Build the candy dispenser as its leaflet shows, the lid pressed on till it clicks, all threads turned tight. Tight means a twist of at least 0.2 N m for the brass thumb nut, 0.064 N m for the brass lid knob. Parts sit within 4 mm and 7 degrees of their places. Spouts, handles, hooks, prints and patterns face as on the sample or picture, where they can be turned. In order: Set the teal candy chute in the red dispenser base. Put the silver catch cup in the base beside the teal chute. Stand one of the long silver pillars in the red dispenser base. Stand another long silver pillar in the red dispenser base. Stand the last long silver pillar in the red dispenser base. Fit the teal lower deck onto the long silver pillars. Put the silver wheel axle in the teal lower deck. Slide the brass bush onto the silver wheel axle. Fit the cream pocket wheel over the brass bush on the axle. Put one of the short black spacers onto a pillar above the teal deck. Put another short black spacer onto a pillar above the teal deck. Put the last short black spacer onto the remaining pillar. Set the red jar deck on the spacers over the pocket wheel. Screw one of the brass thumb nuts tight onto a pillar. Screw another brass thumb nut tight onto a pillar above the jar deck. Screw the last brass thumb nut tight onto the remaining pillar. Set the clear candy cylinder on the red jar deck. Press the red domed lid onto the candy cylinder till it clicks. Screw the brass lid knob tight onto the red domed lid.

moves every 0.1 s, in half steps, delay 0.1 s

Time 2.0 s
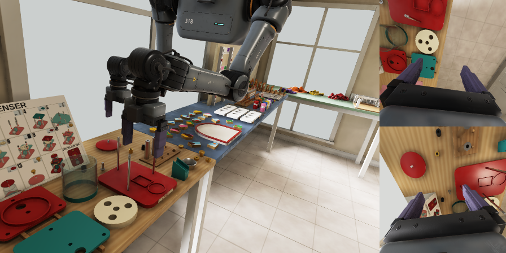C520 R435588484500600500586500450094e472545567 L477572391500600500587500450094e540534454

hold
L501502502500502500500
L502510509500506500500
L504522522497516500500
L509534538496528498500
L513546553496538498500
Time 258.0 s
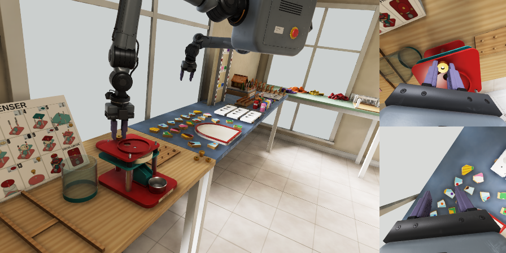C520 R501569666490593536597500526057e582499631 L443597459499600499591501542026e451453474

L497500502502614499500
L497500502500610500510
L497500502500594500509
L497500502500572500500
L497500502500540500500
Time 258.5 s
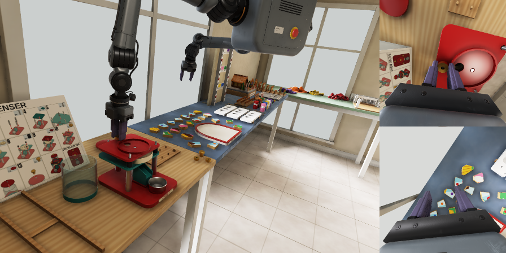C520 R501569666490593536597500526057e582499631 L443597459499600501584501446026e450454477

hold
hold
L502500499500500500500
hold
hold
L501500502500472500500
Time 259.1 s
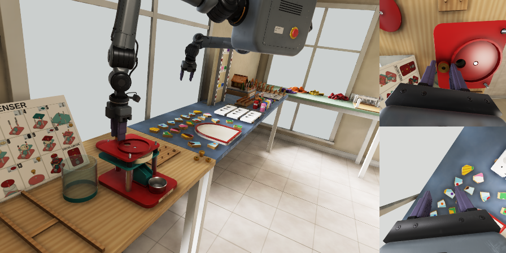C520 R501569666490593536597500526057e582499631 L443597459499600501573501432035e449454477

L500500500500440500500
L500500500500414500500
L499500498500396500500
L500500500500390500500
L500500500500388500500
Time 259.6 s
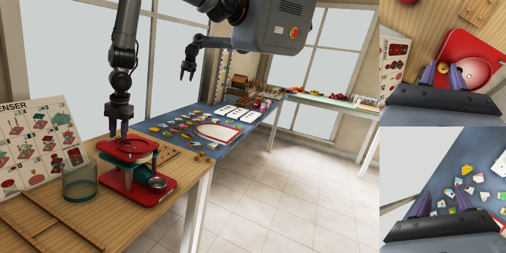C520 R501569666490593536597500526057e583499631 L443597459499600501599501486035e450453476

L500500500500388500500
L500500500501388502500
L500498500498388501500
L502500499500386500500
L500500500500386500500
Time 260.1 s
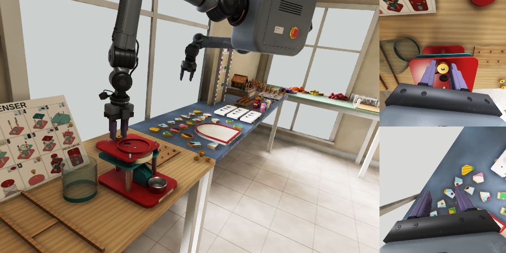C520 R501569666490593536597500526057e583499631 L443597459499600499560501580035e451452473

L502500499500388500500
L500500500498388501500
L500500500498388501500
L500500500500388500500
L500500500500388500500
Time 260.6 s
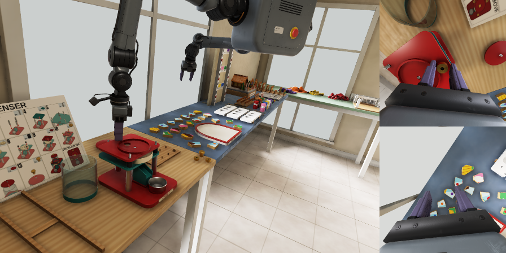C520 R501569666490593536597500526057e583499631 L443597459500600498459502591035e452452471

L502500499500388500500
L501500502500388500500
L500500500498386501500e507502487
L500500500498386501500
L500500500501388502500
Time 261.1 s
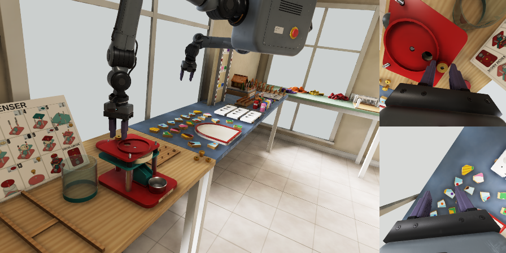C520 R501569666490593536597500526057e583499631 L443597459502600498400502508035e454452468

L500500500500388500500
L500500500500388500500
L500500500500388500500
L500500500500388500500
L500500500500390500477
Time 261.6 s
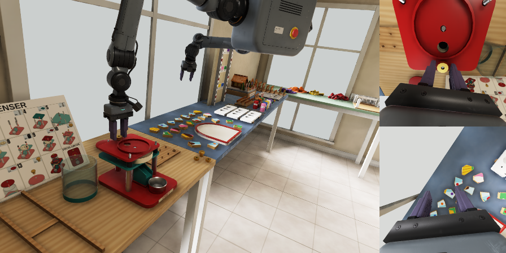C520 R501569666490593536597500526057e583499631 L443597459502600500445501416035e455452466

L500500500500406500500
L498500501500428500500
L498500501500460500500
hold
hold
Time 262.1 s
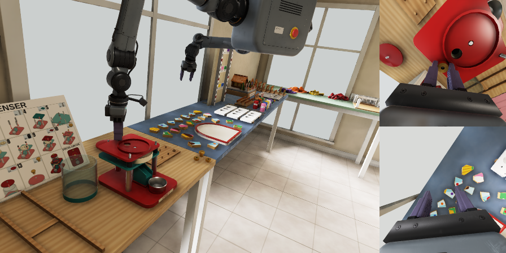C520 R501569665490593536597500526057e582499631 L443597459501600501517501402026e456452464

hold
hold
L498500501500528500500
L498500501500560500500
L500500500500586500500
L500500500500604500500
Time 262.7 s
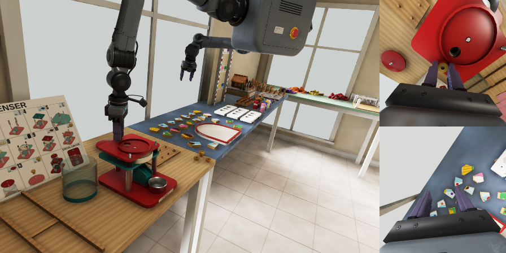C520 R501569666490593536597500526057e582499631 L443597459501600501496501400026e456452465

L500500500500610500500
L500500500500612500500
L500500500500614500500
L499500498500614500500
L499500498500612500500
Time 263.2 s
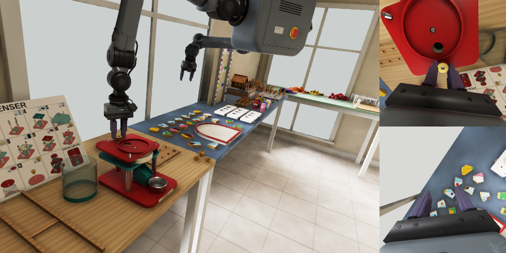C520 R501569666490593536597500526057e582499631 L443597459502600500412501452026e455452467

L499500498500612500500
L499500498499612498500
L497500500499612498500
L496500498499612498500
L496500498499614498500
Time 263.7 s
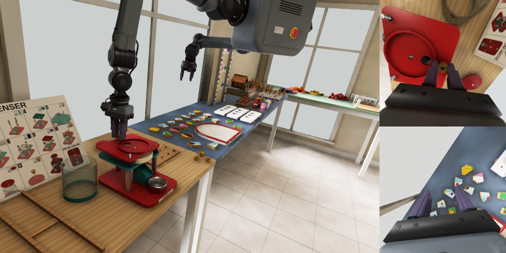C520 R501569666490593536597500526057e582499631 L443597459500600498415501553026e453452470

L496500498500614500500
L496500498500612500500
L494500499500612500500
L496500501500614500500
L496500501500614500500e500500500
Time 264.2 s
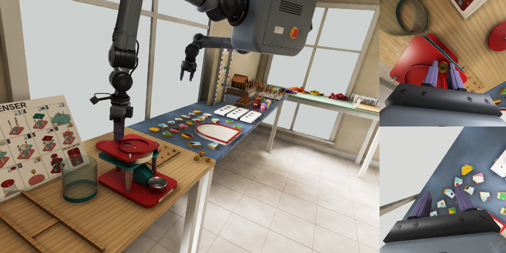C520 R501569666490593536597500526057e582499631 L444597459499600499506501600026e452452472

L496500501500612500500
L496500501500612500500
L496500501500612500500
L494500502500614500500
L495500504502614499500
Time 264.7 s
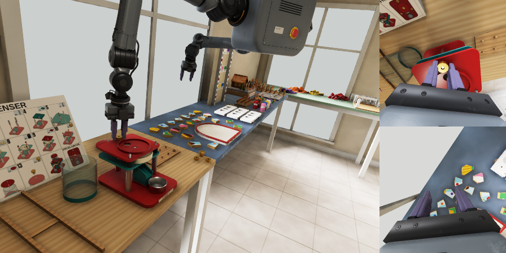C520 R501569666490593536597500526057e582499631 L443597459499600499590501543026e451453473

L497500502502612499500
L497500502502608499510
L497500502502594499509
L497500502500572500500
L498500501500540500500
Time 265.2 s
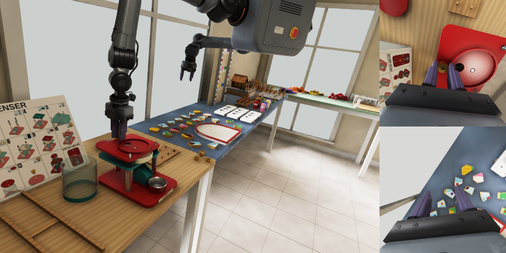C520 R501569666490593536597500526057e582499631 L443597459499600501584501446030e450454476

hold
L500500500500502500500
hold
hold
hold
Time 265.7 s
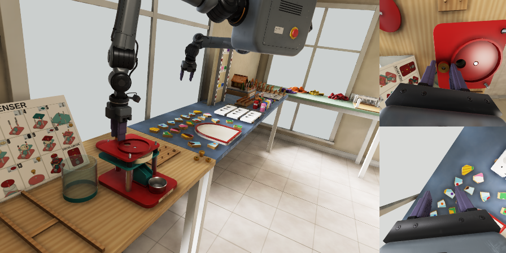C520 R501569666490593536597500526057e582499631 L443597459499600501573501432035e450454476

L500500500500472500500
L500500500500440500500
L500500500500414500500
L500500500500396500500
L500500500500388500500
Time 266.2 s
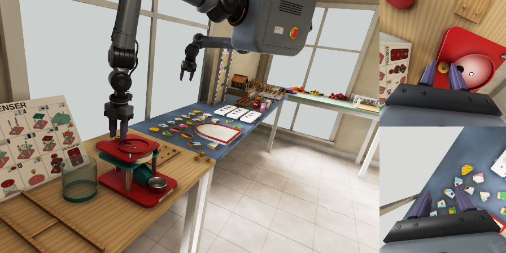C520 R501569666490593536597500526057e583499631 L443597459499600501597501475035e450453475

L502500499500386500500
L500500500501388502500
L500500500498388501500
L500500500500388500500
L500498500501388502500
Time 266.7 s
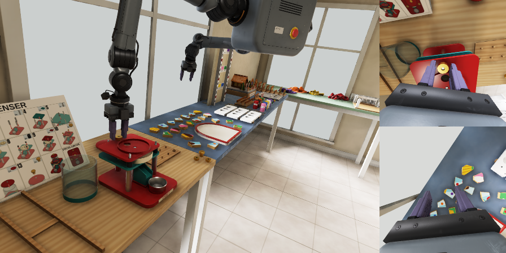C520 R501569666490593536597500526057e583499631 L443597459499600499568501573035e451453473

L500500497498388501500
L500500500500386500500
L500500500500386500500
L502500499500388500500
L501500502500388500500
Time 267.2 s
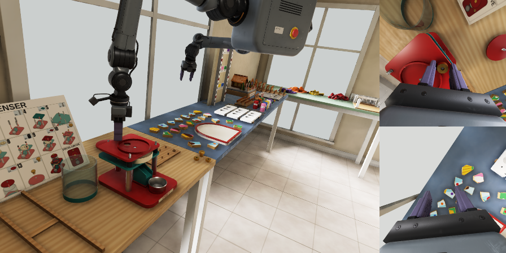C520 R501569666490593536597500526057e583499631 L443597459500600498468501595035e453452471

L502500499500386500500
L500500500498386501500
L500500500498388501500
L500500500500388500500
L500500500500388500500
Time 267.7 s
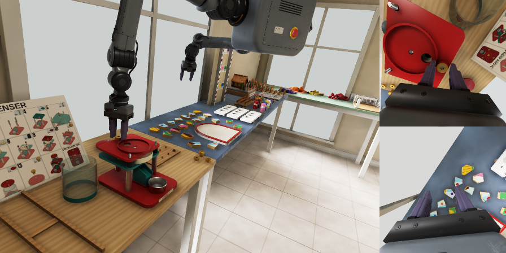C520 R501569666490593536597500526057e583499631 L443597459501600498402501517035e454452469

L500500500500388500500
L501500502500386500500
L500500500500386500500
L500500500500388500500
L500500500498388501500
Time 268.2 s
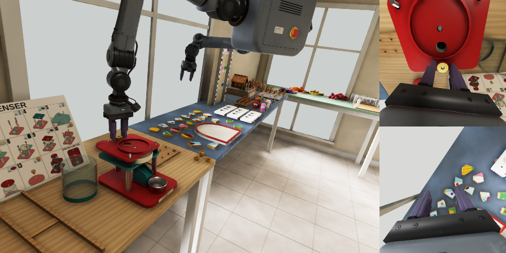C520 R501569666490593536597500526057e583499631 L443597459502600500438501422035e455452467

L500500500498390501477
L498500501501406502500
L500500500501428502500
L500500500500460500500
hold
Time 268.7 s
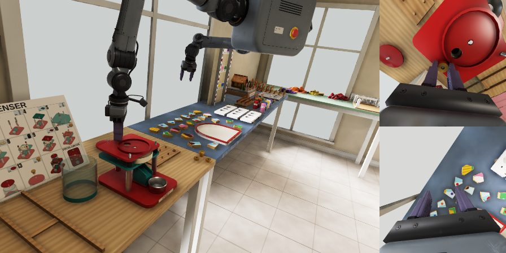C520 R501569666490593536597500526057e583499631 L443597459500600501517501401026e456452465

L501500502500498500500
hold
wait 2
L501500502500528500500
L501500502500560500500
L501500502500588497500
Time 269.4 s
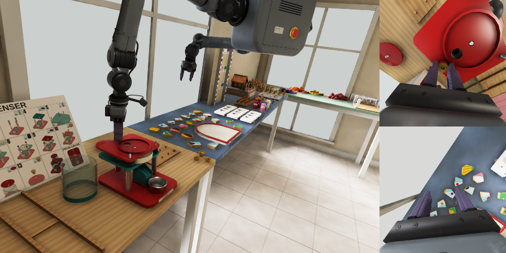C520 R501569665490593536597500526057e582499631 L443597459500600501511501401026e456452465

L501500502500604497500
L500500500500610500500
L500500500500614500500
L500500500500614500500
L499500498500612500500
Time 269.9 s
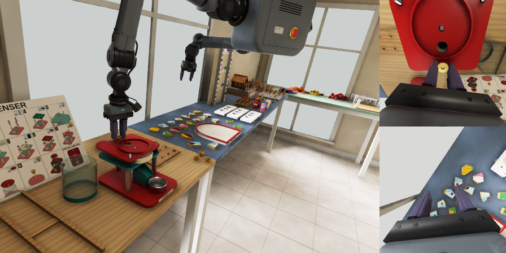C520 R501569666490593536597500526057e583499631 L443597459502600500425501434026e455452467

L499500498500612500500
L499500498500614500500
L499500498499614498500
L498500497499612498500
L496500498499614498500
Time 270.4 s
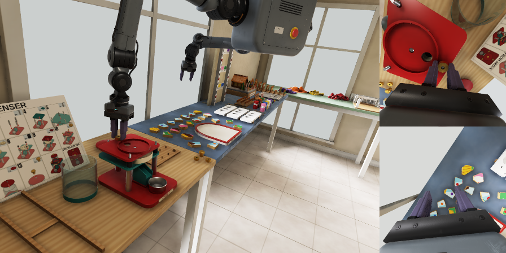C520 R501569666490593536597500526057e582499631 L443597459501600498406501534026e453452469

L496500498500614500500e500500500
L496500498500612500500
L494500499500612500500
L494500499500614500500
L494500499500614500500
